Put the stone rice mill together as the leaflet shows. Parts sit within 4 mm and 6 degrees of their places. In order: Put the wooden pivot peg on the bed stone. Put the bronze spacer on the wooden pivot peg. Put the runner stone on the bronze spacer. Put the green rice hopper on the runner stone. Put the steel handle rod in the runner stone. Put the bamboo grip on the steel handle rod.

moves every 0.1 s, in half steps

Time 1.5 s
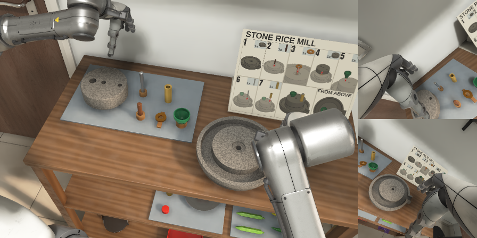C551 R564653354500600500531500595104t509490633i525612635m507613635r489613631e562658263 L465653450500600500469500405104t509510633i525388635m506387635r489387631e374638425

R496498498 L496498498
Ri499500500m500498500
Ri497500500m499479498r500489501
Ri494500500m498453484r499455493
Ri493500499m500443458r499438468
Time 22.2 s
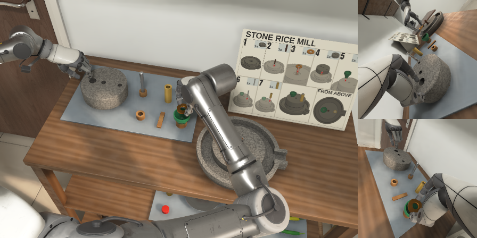C551 R513701427488599494457500590020t514525634i516575635m507547569r489545561e552680329 L421711472524595522403522511019t515474634i516425636m507453580r489456572e315668414

R601476438500500500500t501515497m500501498
R601480439t500515497m500501499r500501499
R601482439t500515497
R603486437t500515497
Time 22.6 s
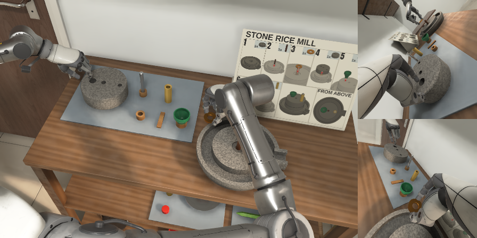C551 R535698415488599495457499590020t514525634i516575635m507548568r489546560e560674313 L421711472524595522403522511019t515474634i516425636m507453580r489456572e315668414

R601492439t500515497e516482441
R596500442t500515496
R585510448t500515496
R559518462t500515496
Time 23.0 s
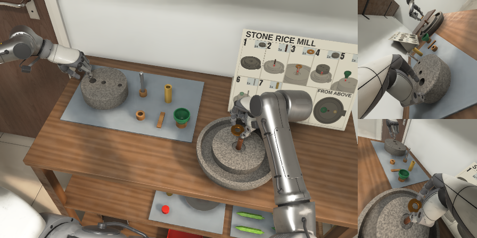C551 R554699403487599495457499590020t514526634i516575635m507549568r489546560e563670301 L421711472524595522403522511019t515474634i516425636m507453580r489456572e315668414

R531524478t500515497
R511516492t500515497
Rt500515497
Rt500515497
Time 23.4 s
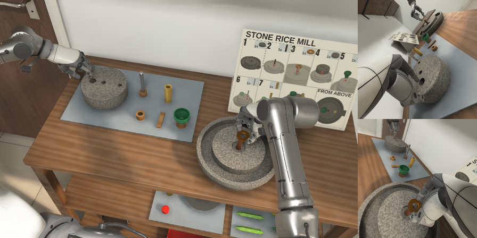C551 R557702402488599494457500590020t514526634i516575635m507549568r489546560e563671298 L421711472524595522403522511019t515474634i516425636m507453580r489456572e315668414

Rt500515497
Rt500515497
Rt500515497
Rt500515496
R494496499t499515496
Rt499515496
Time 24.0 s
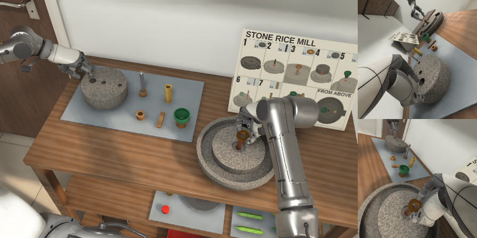C551 R556702402488599494457500590020t514526634i516575635m507549568r489546560e563671298 L421711472524595522403522511019t515474634i516425636m507453580r489456572e315668414

Rt499515497
R499498498t499515497
Rt499515497
R499504498t499515497
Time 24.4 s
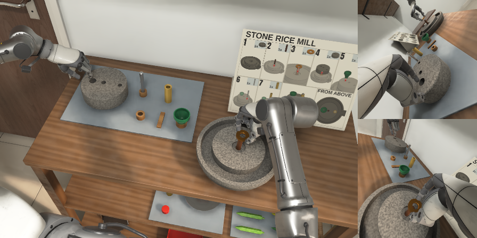C551 R556702402488599494457500590020t514525634i516575635m507549568r489546560e563671298 L421711472524595522403522511019t515474634i516425636m507453580r489456572e315668414

R497512500498500501500t499515496
R496518501t499515496
R497518500497500500500t499515496
R499518498t499515497
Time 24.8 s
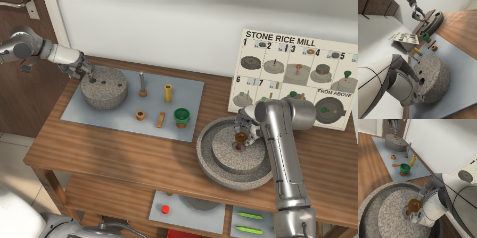C551 R556705402487599493457501590020t514526634i516575635m507549568r489546560e562672299 L421711472524595522403522511019t515474634i516425636m507453580r489456572e315668414

R499520498t499515497
R499526498t499515497
R499530498t499515496
R497530500t499515496
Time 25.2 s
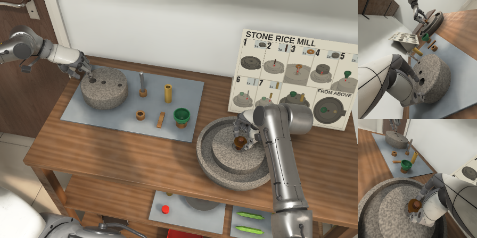C551 R556711402487599492457501590020t514525634i516575635m507549568r489546560e562675299 L421711472524595522403522511019t515474634i516425636m507453580r489456572e315668414

R497526500t499515496i503485497
R498518497t498515497
R498508497t498514497
Rt498514497
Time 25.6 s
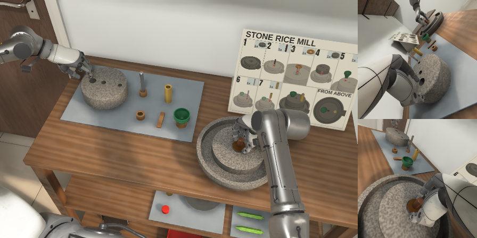C551 R556715402487599493457501590020t514525634i517575636m507549568r489546560e561677298 L421711472524595522403522511019t515474634i516425636m507453580r489456572e315668414

Rt498515496
Rt498515496
Rt499508499i500493499
R499500498t500500501i500500501
Rt500499500i500501500
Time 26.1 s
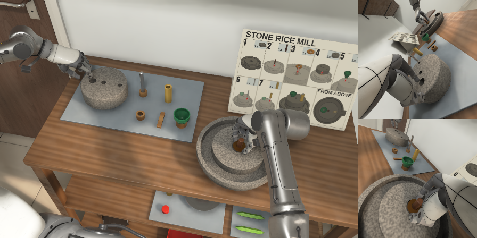C551 R556715402487599493457501590022t514523635i517575636m507549568r489546560e561677298 L421711472524595522403522511019t515474634i516425636m507453580r489456572e315668414

hold
Rt500500499i500502499
Ri500502500
Rt499496500i500507501m500500501r500500501
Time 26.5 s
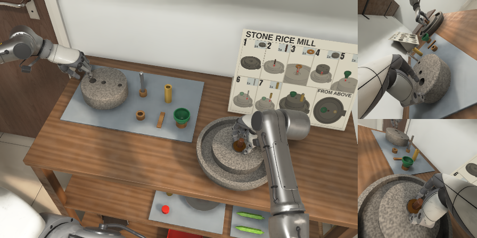C551 R556716402487599493457501590024t514522634i517576635m507549568r489546560e561677299 L421711472524595522403522511019t515474634i516425636m507453580r489456572e315668414

Rt499493500i500511500m500499506r500498505
R497500500i499512500m500498508r500499506
Rt500497500i499510500m500499508r500499506
Ri499507500m500500506r500499506
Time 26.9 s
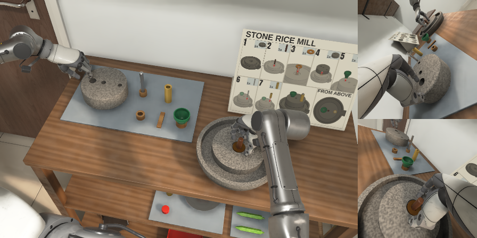C551 R556715402487599493457501590034t513516634i517586635m507547577r489545567e561677299 L421711472524595522403522511019t515474634i516425636m507453580r489456572e315668414

R499492498t500501500i499505500
R499476498i499503500r500499503
R497450500i499498500m499500501
R494420499i500495500
